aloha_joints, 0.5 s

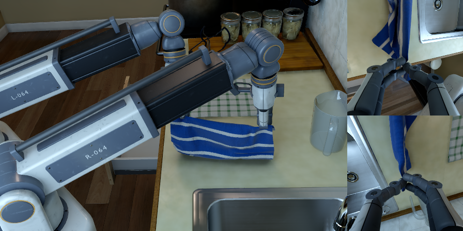R joints 21 105 167 4 -96 -54, 623 -367 1073, 17 2 -98, 81 56 15, 0, tips 0 -5 143, 12 4 144, -12 7 145. L joints -31 105 167 19 -105 71, 499 -184 1081, -16 -27 -95, -79 -55 29, 0, tips 0 4 143, 12 -7 146, -12 -5 145. Torso joints 649. Camera -27 -782 1693, 50 61 -61, 73 -67 -7
[-0.532, 1.837, 0.167, 0.330, -1.827, 1.245, 0.00, 0.000, 0.004, 0.143, 0.012, -0.007, 0.146, -0.012, -0.005, 0.145, 0.362, 1.839, 0.167, 0.077, -1.681, -0.949, 0.00, 0.000, -0.005, 0.143, 0.012, 0.004, 0.144, -0.012, 0.007, 0.145, 0.649]

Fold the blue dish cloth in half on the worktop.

[-0.471, 1.974, 0.188, 0.230, -1.901, 1.198, 0.00, 0.000, -0.004, 0.139, 0.012, 0.002, 0.142, -0.012, 0.000, 0.143, 0.262, 1.950, 0.208, 0.052, -1.730, -0.861, 0.00, 0.000, 0.001, 0.139, 0.012, -0.001, 0.142, -0.012, -0.001, 0.142, 0.649]
